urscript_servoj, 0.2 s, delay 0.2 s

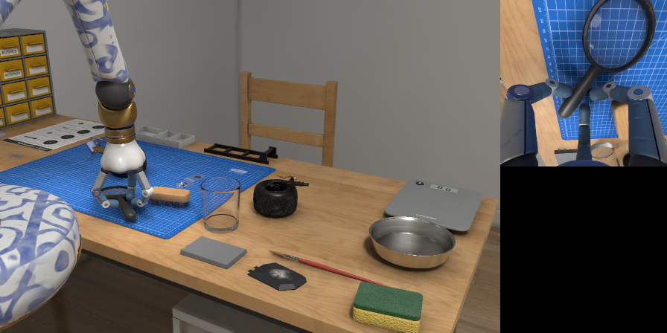R joints -55 48 4 106 -7 23 49, 299 392 20, 2 4 -100, 97 26 3, 27, tips 0 -27 132, 15 10 130, -16 11 131. Torso joints 538. Camera 304 -654 483, 23 91 -35, 97 -24 0
servoj([-0.9596, 0.8385, 0.0742, 1.8583, -0.1246, 0.4014, 0.8606])
rq_move(207)
set_thumb([0.000, -0.027, 0.132])
set_index([0.015, 0.010, 0.130])
set_middle([-0.016, 0.011, 0.131])
set_torso([0.538])

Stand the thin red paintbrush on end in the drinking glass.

servoj([-0.9555, 0.7959, 0.0797, 1.8702, -0.1200, 0.4343, 0.8570])
rq_move(172)
set_thumb([0.000, -0.031, 0.133])
set_index([0.026, 0.016, 0.132])
set_middle([-0.026, 0.015, 0.132])
